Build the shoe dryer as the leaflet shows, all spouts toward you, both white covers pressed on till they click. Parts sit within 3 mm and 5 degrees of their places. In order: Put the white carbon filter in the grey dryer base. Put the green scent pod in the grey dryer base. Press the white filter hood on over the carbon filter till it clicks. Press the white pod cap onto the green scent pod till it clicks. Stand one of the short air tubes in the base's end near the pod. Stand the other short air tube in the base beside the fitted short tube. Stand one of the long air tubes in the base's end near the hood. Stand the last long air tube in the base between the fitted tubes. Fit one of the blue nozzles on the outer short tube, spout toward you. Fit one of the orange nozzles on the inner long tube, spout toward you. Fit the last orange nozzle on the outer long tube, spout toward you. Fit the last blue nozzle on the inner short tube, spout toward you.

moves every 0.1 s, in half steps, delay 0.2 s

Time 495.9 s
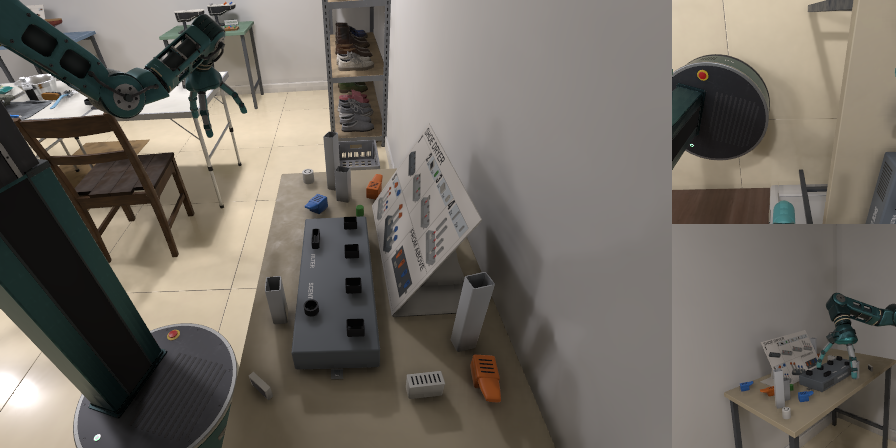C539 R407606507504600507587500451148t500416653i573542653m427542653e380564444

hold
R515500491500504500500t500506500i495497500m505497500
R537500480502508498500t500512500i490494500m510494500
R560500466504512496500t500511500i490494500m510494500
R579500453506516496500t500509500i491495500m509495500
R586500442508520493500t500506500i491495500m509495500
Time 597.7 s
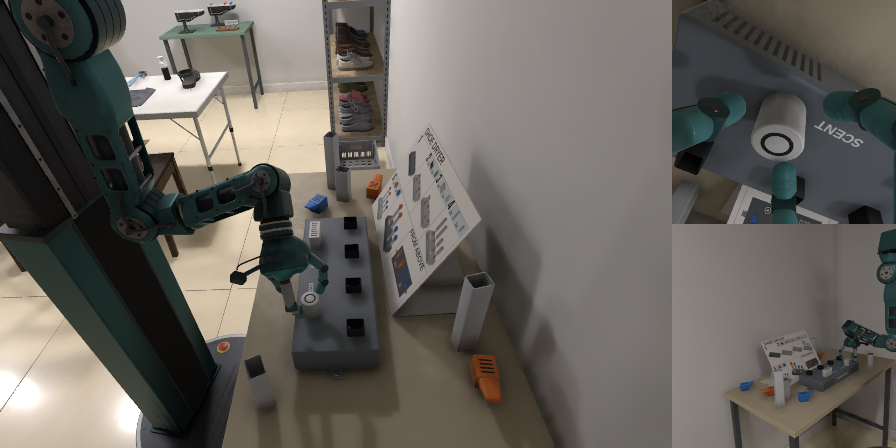C539 R473645369519598493508505600058t500463652i533519653m467519652e399606393

R457470412486544501500
R457476408484544503500
R459480412486542503500
R465484423488536504500
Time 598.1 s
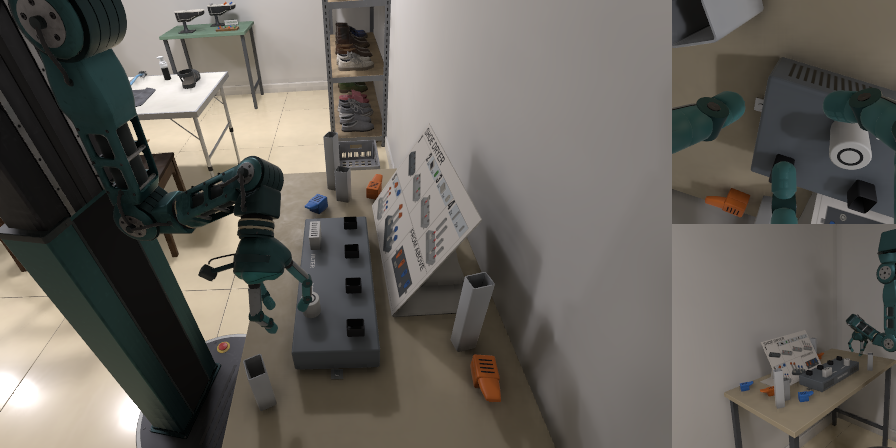C539 R464637351514596478538515591059t500462652i533519653m467519652e402606394

R468492435488528506500
R478504453490520504500
R487514472494514502500
R495512486
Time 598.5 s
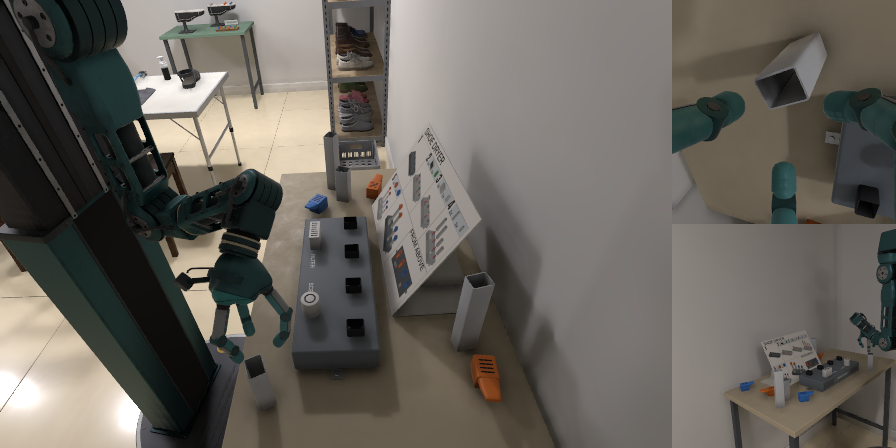C539 R457635336506595468556523579059t500462652i533519653m467519652e406606393

hold
hold
R500502502
R500518502500504502500
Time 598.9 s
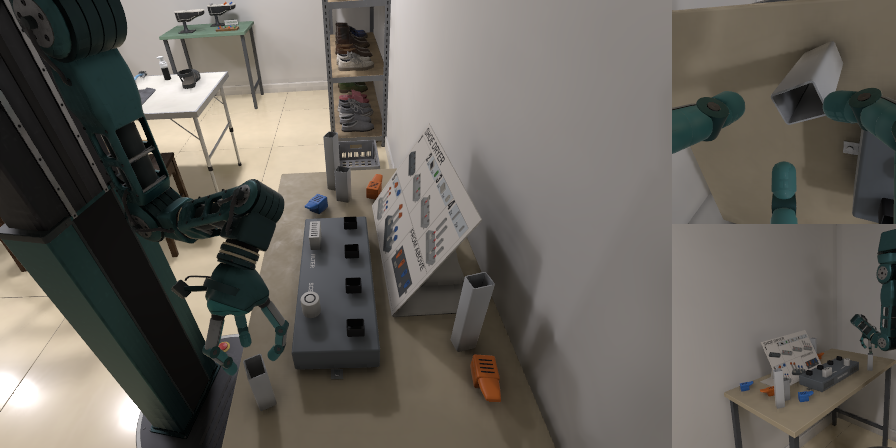C539 R456636334505594467559524577059t500462652i533519653m467519652e406606393

R500534504498506502500
R500540504498506500500
R500540502500504500500t500502500i497499500m502499500
R500536500t500505500i496497500m504498500
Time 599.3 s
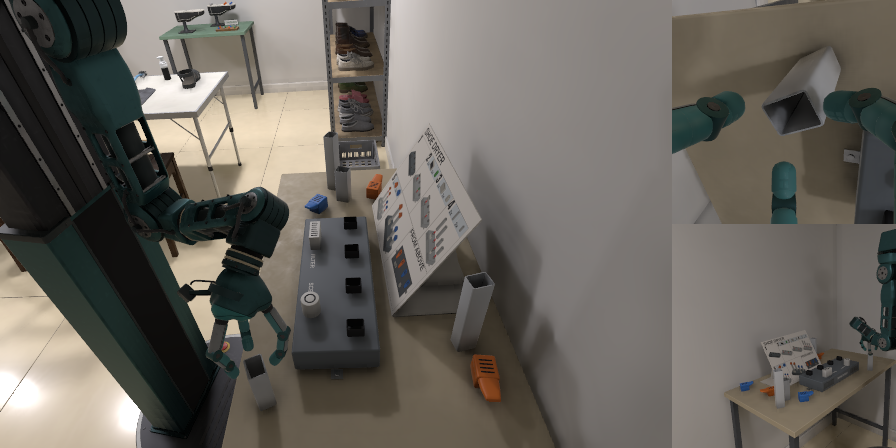C539 R456642335503594466561526575059t500462652i533519653m467519652e406606393

R500530500m504498500
R500522500t500505500i496497500m504498500
R500514500t500505500i496497500m504498500
R500508500t500505500i496497500m504498500
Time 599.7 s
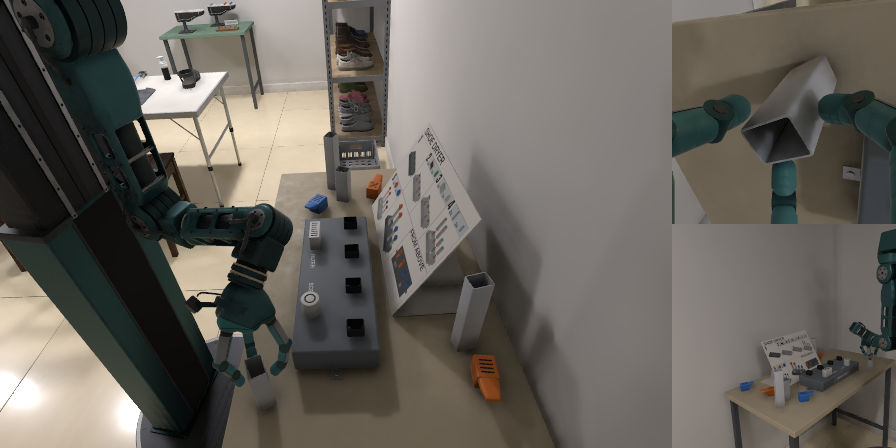C539 R456649335502594466561525575049t500468652i529516653m471517652e405606393

Rt500505500i496497500m504498500
Rt500505500i496497500m504498500
Rt500505500i496497500m504498500
Rt500501500i498499500m501499500
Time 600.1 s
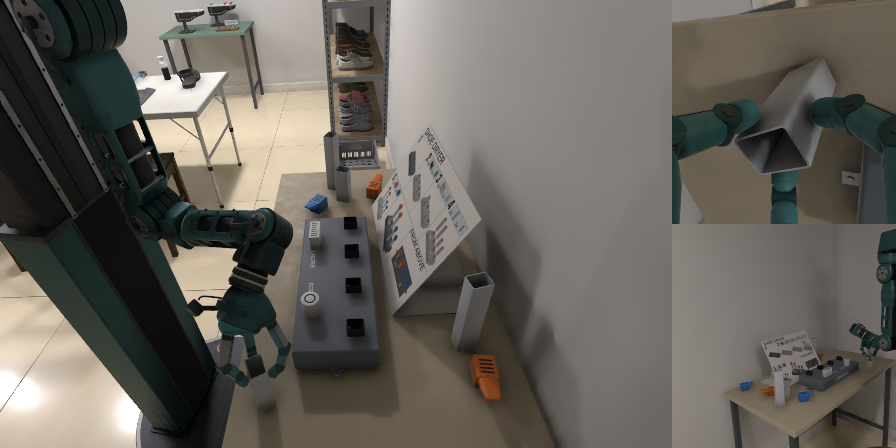C539 R456650335502594466561525575038t500474653i524514653m475514653e405606394

Rt500504498i494496497m507496497
R502496500t500509496i489493495m512493495
R506478502500496500500t500511495i486492493m514492493
R514460505500488498500i487493494m513492494
R530456507496474496500
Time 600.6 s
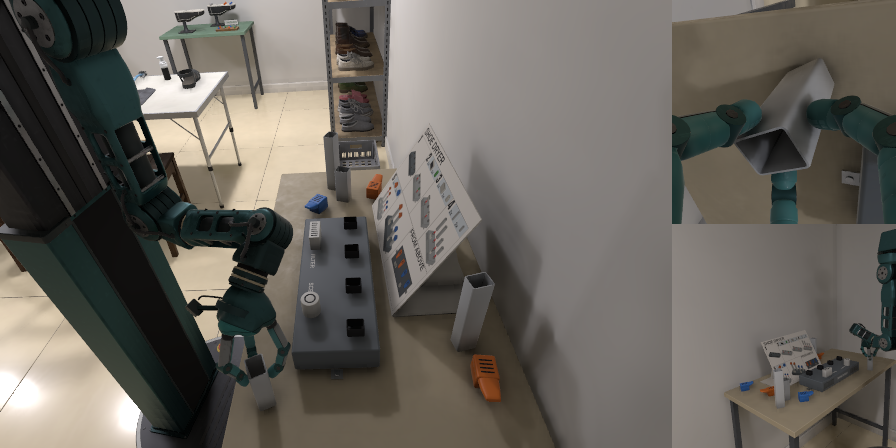C539 R456649335502594466561525575035t500475652i522513652m477514652e405606393

R542460512490462492500
R547466516486458488500
R551472518487460486500
R555472522486458488500
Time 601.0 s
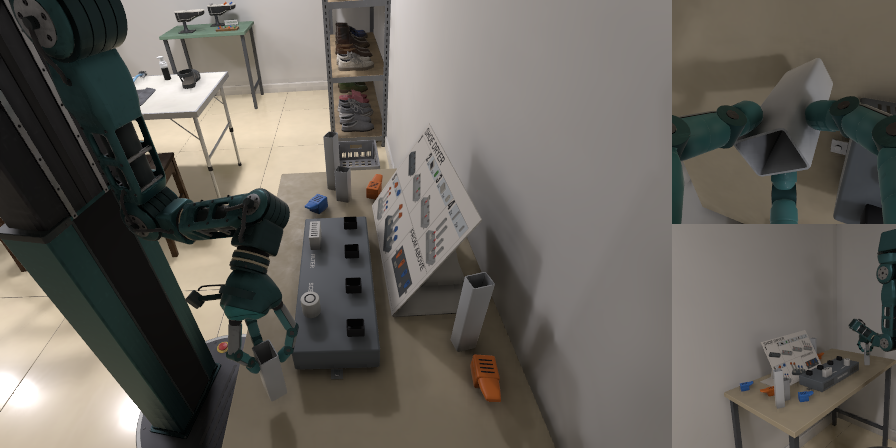C539 R464640337514592464545527585034t500475652i521512652m477513652e401606394

R557472524488456492500
R561470528494456498500
R561470532500456504500
R561470534506458512500
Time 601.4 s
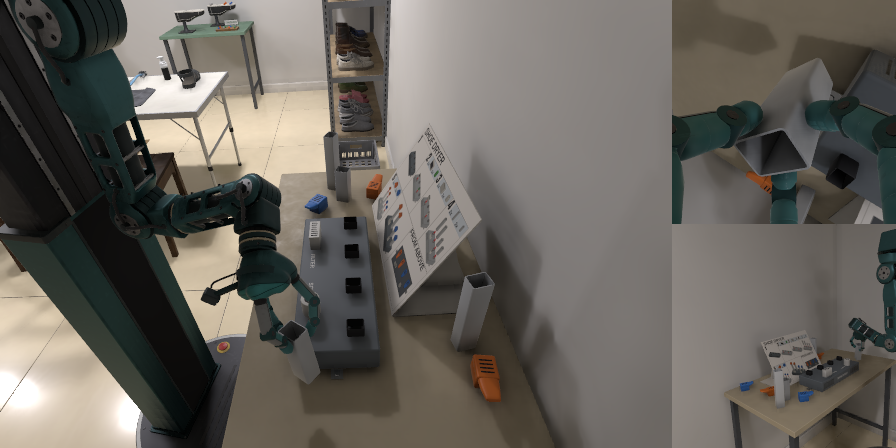C539 R476634342533587463517532593034t500475652i521512652m477513652e399606394

R557472534509460518500
R555472536511460520500
R551474536509462520500
R541484531507466516500
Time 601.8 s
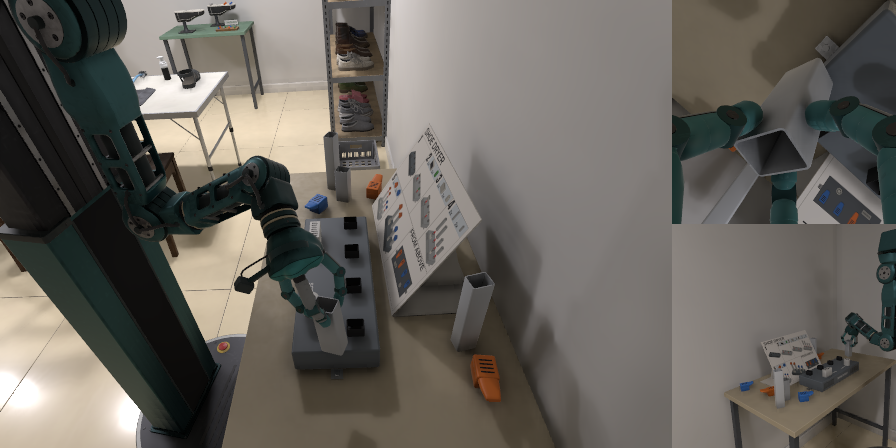C539 R489628350533592478484528595034t500475652i521512652m477513652e411606392

R531494527506470510500
R521506521504478504500
R513514514502486502500
R506512506502494500500
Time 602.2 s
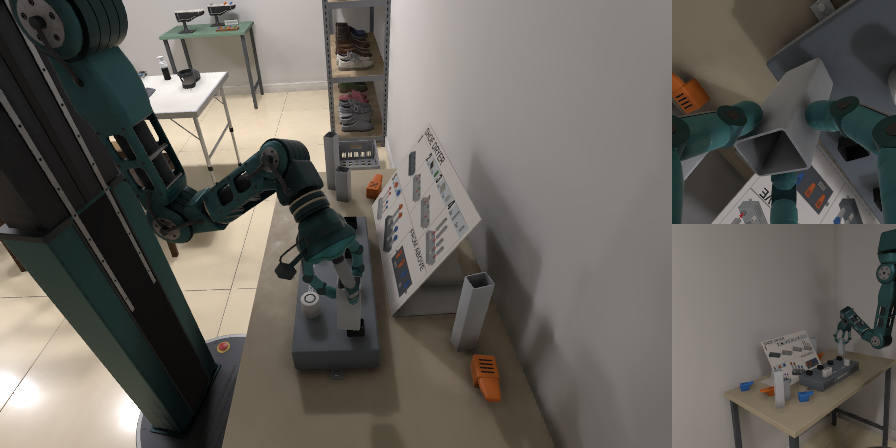C539 R498625357526596490459521589034t500475652i521512652m477513652e419606390

hold
hold
Rm512491495
Rm512491495
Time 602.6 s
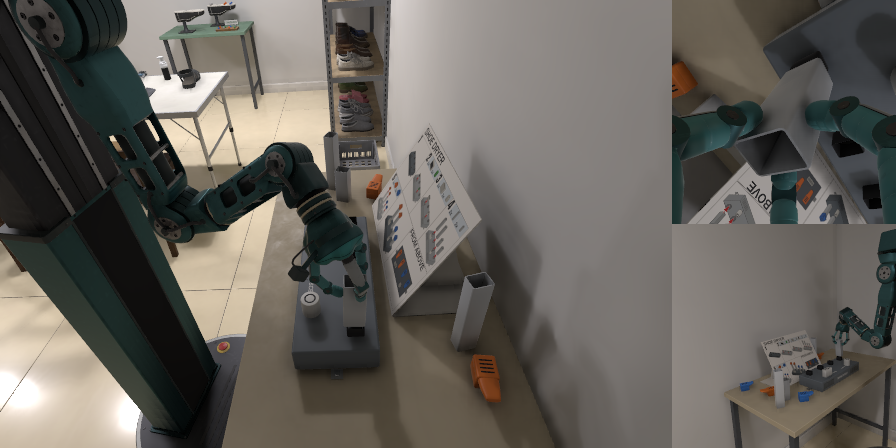C539 R499627359526596492455519587034t500475652i521512652m477513652e419606390

R498504500500500496500m512491495
R498508498498500494500m512491494
R498510498498498494500m512491494
R498510500m512491494
R498510500500500498500m512491495
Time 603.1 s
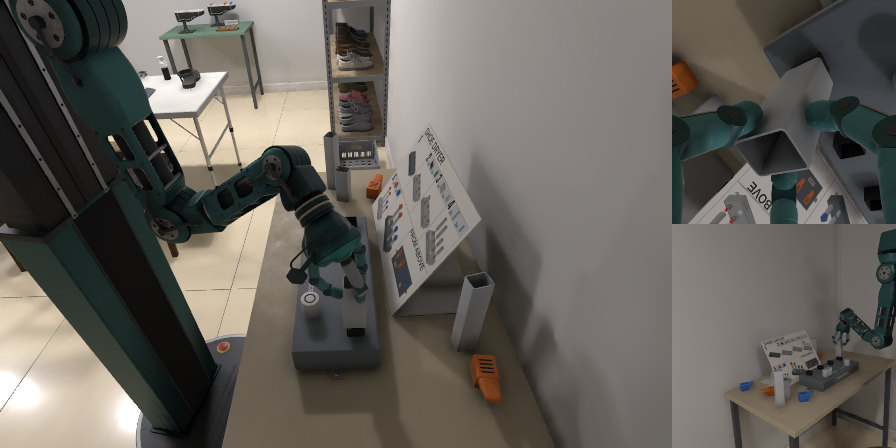C539 R499628358529595492455521587034t500475652i521512652m477513652e416606391

R500510500m512491495
R500510500m512491494
R500510500m512491494
R500510500m512491494
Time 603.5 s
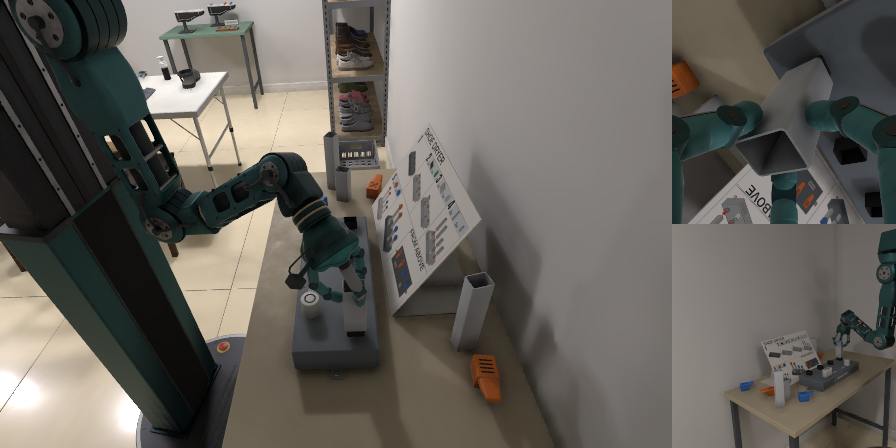C539 R499631358530595492455522587034t500475652i521512652m477513652e414606391

R500510500m512491494
R500510500m512491494
R500510500m512491494
R500510500m512491494
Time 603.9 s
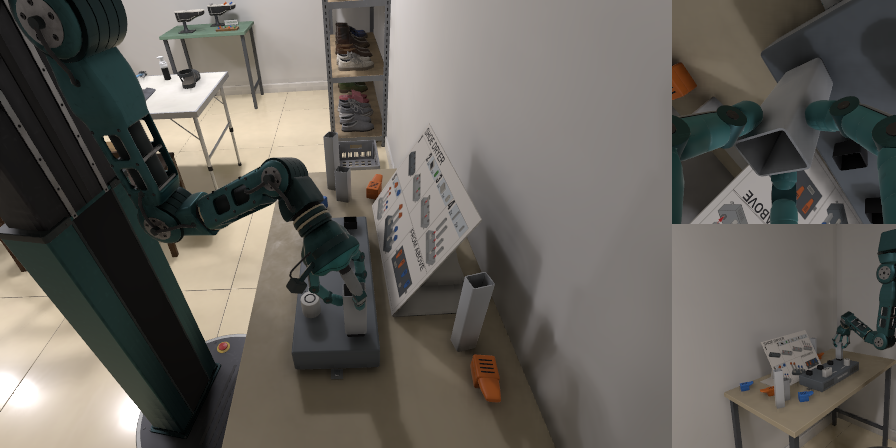C539 R499633358530595492455522587034t500475652i521512652m477513652e413606391

R500510500m512491494
R500510500m512490494
Rm512490494
Rm512490494
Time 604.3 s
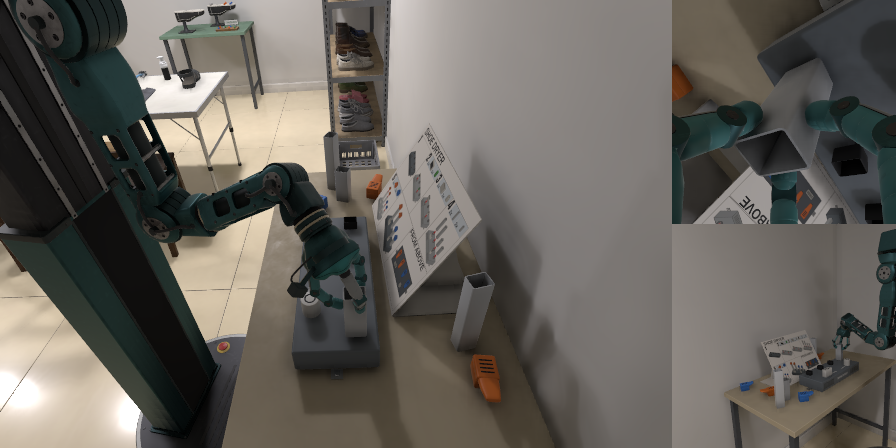C539 R499635358530595492455522587034t500475652i521512652m477513652e412606391

Rm512490494
R500500500m512490494
Rt500507497i491495496m509493496
Rt500502499i497498499m503497499
Rt500499500i501500500m499500500
Rt500499500i501501500m499501500
Rt500499500i502501500m499501500
Rt500498500i502501500m498501500
Rt500494500i506503500m495503500
Rt500493500i506503500m495503500
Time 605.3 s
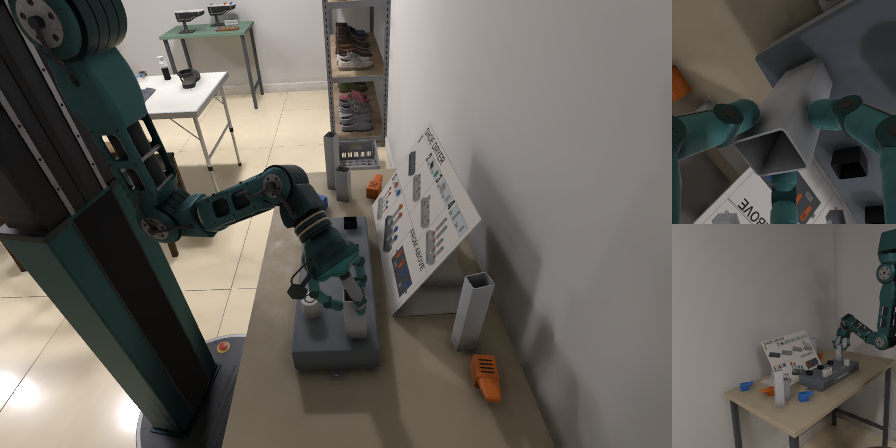C539 R499636358531595492455522587039t500472652i524514652m475515652e412606391

hold
Ri503502500
hold
hold
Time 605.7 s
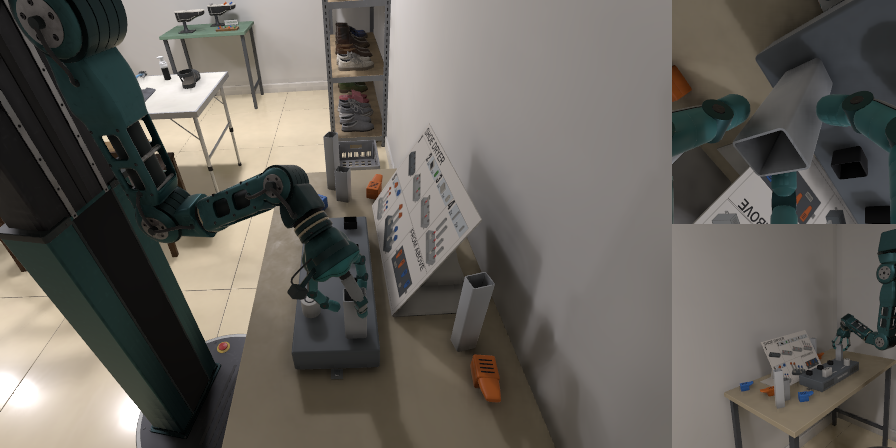C539 R499636358531595492455522587052t500465652i530517652m470517652e412606391

hold
R500474502t500496500i504502500m497502500
R500450508
R499450536504506498500
R497464570506510494500
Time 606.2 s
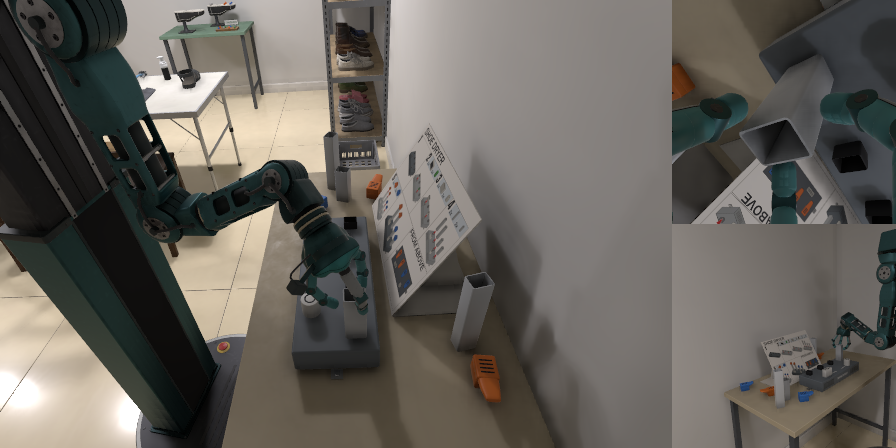C539 R499630359531595492455522587058t500463652i533519652m468519652e414606391

R499482592506506490500
R496500602508502490500
R496508604508500488500
R498510602511498486500
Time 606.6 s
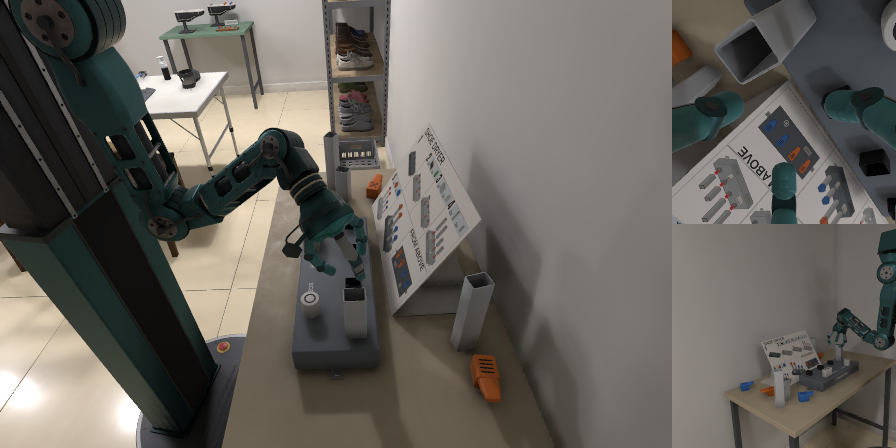C539 R498626378536593495461520590060t500462652i534519652m467519652e412606393

R498510604512496488500
R498510604512496488500
R498510604514496491500
R498508602516496495500
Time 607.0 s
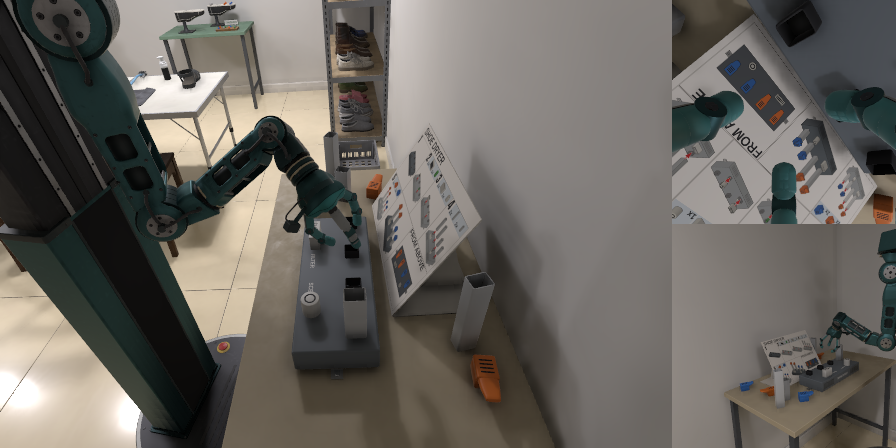C539 R498627401545589502461518591060t500462652i534520652m467519652e409606393

R498506602516496497500
R498508604516496501500
R498508604514498505500
R500508604512500508500
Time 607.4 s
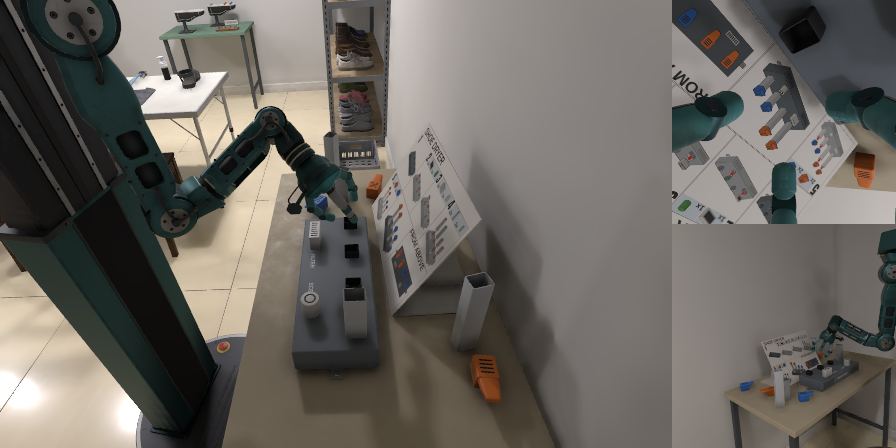C539 R497629424548587513460509591060t500462652i534520652m467519652e413606397

R500508604510502510500
R500508606510502512500
R500508606507504516500
R500506604505506516500
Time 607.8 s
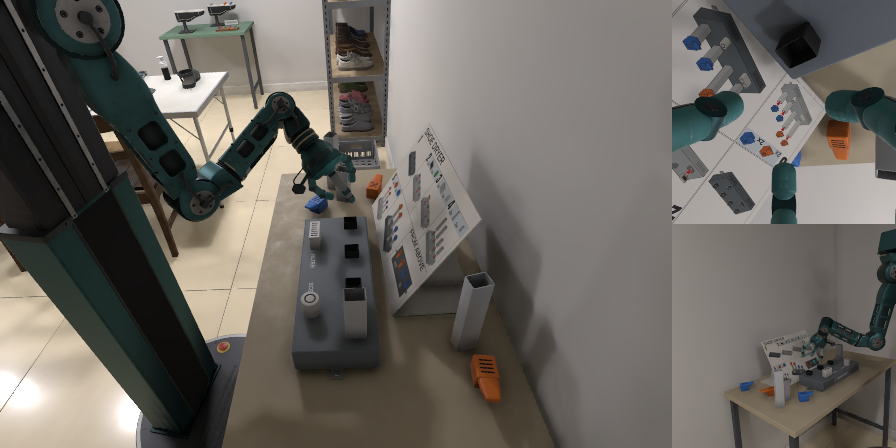C539 R497631448542589519461499592060t500461652i534520652m467519652e423603408

R500506604503508516500
R498506604501510516500
R498506602502512512500
R498508600504512510500
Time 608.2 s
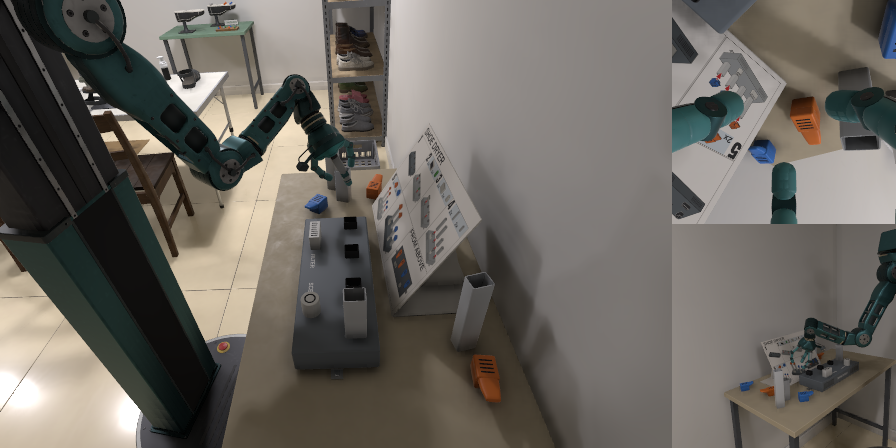C539 R496633471532593518468493594060t500461652i534520652m467519652e433595426

R499510588504512508500
R499514572504512506500
R498520550504508504500
R499522528502504504500
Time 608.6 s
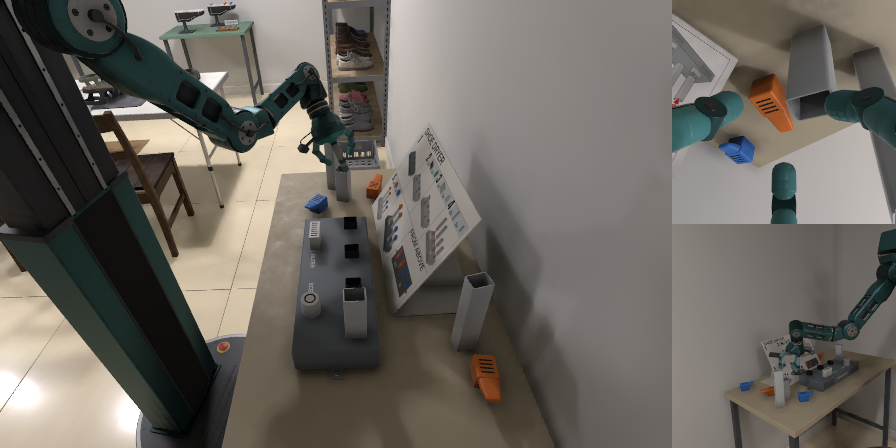C539 R496635491529594517478489597060t500461652i534520652m467519652e440582442

R500514510502502502500
R500504502
hold
hold
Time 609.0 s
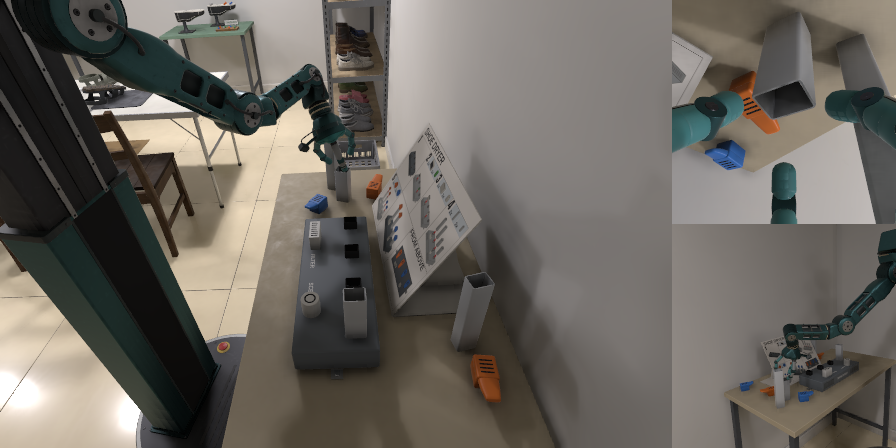C539 R496638495528594518480488597060t500462652i534520652m467519652e441579446

R502516500500502500500
R504532500
R502538500500502500500
R502536500t500502500i498499500m502499500
